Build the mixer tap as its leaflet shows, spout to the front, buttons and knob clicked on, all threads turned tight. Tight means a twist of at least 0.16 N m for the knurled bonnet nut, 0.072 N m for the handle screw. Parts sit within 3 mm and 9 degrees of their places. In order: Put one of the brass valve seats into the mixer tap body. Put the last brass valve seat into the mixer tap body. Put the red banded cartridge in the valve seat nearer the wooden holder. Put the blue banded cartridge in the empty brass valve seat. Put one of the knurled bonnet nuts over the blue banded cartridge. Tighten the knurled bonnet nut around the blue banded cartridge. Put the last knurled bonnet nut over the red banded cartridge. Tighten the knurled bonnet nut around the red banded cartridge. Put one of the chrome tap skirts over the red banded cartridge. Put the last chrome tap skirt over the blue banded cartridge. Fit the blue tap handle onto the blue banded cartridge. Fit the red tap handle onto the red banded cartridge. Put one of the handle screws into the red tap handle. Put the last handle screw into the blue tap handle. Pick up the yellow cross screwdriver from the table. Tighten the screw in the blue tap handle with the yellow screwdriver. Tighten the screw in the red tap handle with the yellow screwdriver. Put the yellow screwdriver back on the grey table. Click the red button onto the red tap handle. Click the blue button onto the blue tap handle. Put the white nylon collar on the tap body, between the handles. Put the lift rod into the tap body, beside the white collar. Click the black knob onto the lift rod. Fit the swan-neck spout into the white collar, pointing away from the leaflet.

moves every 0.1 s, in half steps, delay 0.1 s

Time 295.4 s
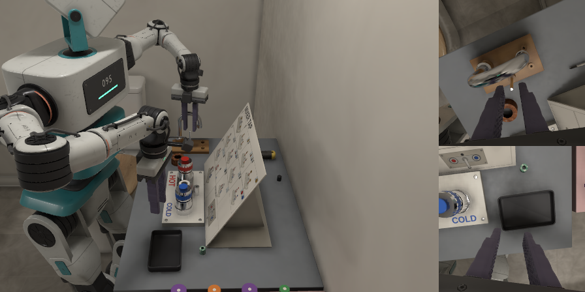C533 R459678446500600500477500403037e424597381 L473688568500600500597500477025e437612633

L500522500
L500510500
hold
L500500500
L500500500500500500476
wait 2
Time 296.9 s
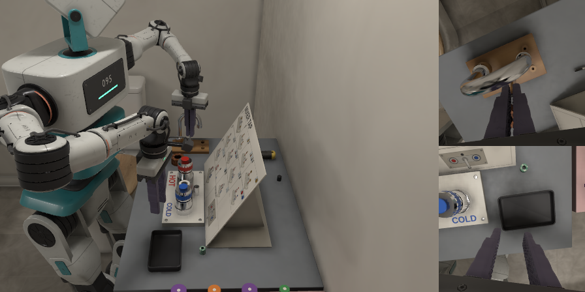C533 R459678446500600500477500403037e424597381 L473693568500600500597500478005e438612633

L500456498500502500500e490504502
L502456490500508500500e506502498
L510466476500516500500
L520472448500536500500
Re500498500 L528476420500554500500e606466452
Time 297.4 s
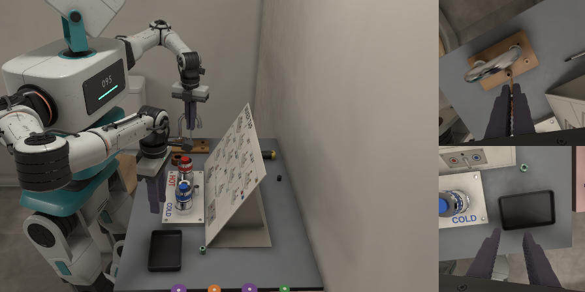C533 R459678446500600500477500403037e424597381 L475683564500600500595500468005e440612632

L532480404500566500500
L534482400500570500500
L530486396498570500500
L530488394496570500500
L526490394498570500500
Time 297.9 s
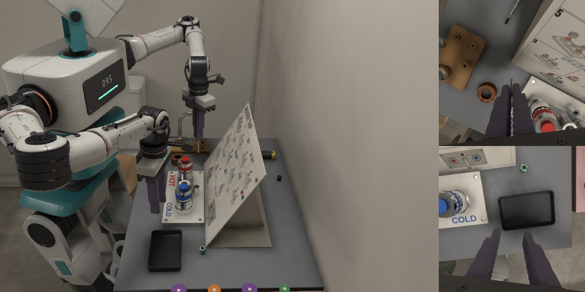C533 R459678446500600500477500403037e424597381 L483678538500600501557501418005e470603614

L522492394498568500500e566480398
L516492392498566500500e556484396
L510496392498564500500e546492398
L500502398498558498500e536500402
L488504408496550498500e524500412
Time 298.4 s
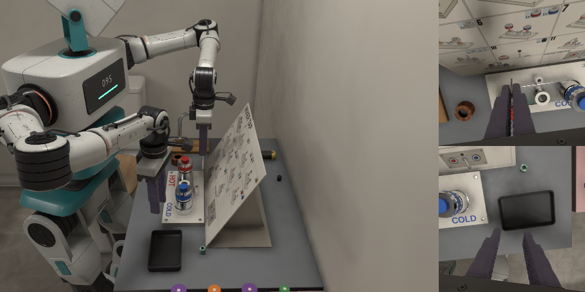C533 R459678446500600500477500403037e424597381 L488677508499600501498501400005e487598585

L480506434496532500500
L478508460498514500500
L486504482
L494502496
hold
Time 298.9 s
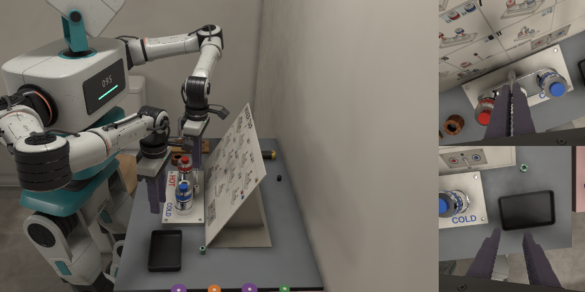C533 R459678446500600500477500403037e424597381 L483678495500600500478500403005e491599570

L500500500500500500500
L500500500
L502506500
L502514502
L500520500
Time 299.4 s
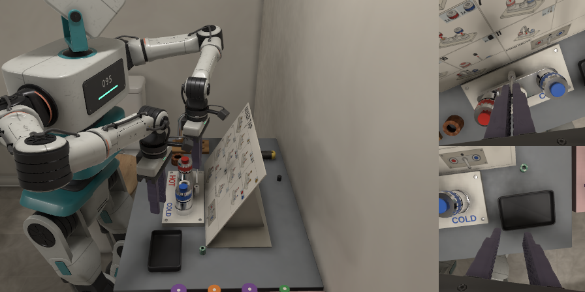C533 R459678446500600500477500403037e424597381 L483679496500600500478500403005e491599570

L500520500
L500518500
L500516502
hold
hold
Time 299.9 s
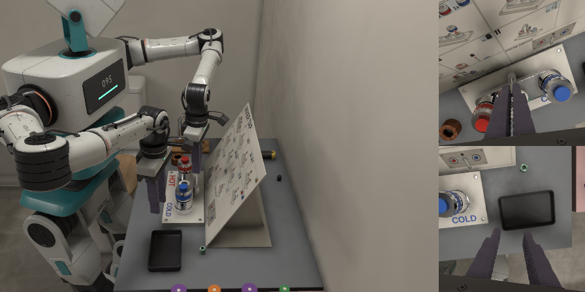C533 R459678446500600500477500403037e424597381 L483684496500600500478500403005e492602569

hold
L500510500
L500518500
L502520500
L500518500
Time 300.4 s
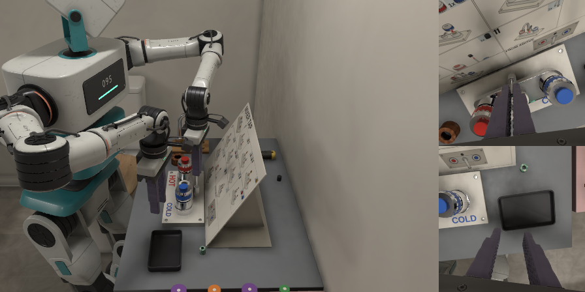C533 R459678446500600500477500403037e424597381 L483686496500600500478500403005e492603569

L500512500
hold
hold
L502502500500502500515
hold
L500502500
